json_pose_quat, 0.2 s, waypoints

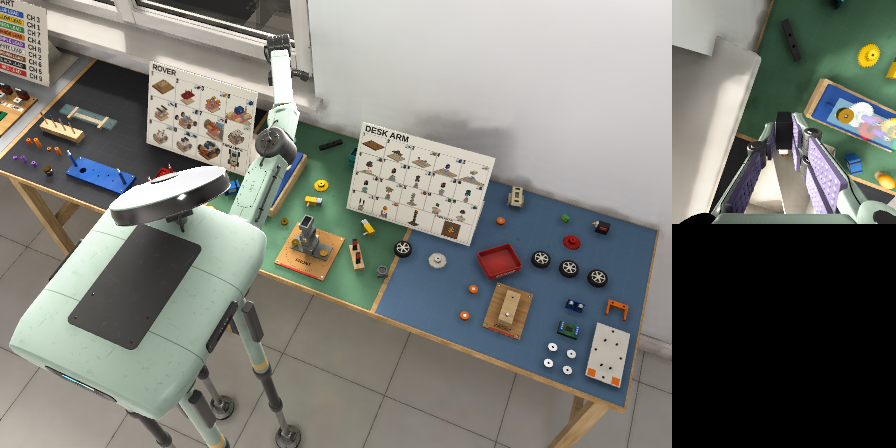R 895 149 188, 0 1 -100, -92 -40 0, 19. Base. Camera -420 -670 1669, 51 26 -82, 41 -91 -3
{"arm": {"position": [0.895, 0.149, 0.188], "rotation": [0.003, -0.835, 0.550, 0.001], "gripper": 0.019}, "base": [0.000, 0.000, 0.000]}

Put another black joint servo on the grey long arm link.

{"arm": {"position": [0.870, 0.133, 0.221], "rotation": [0.001, -0.854, 0.520, 0.003], "gripper": 0.000}}
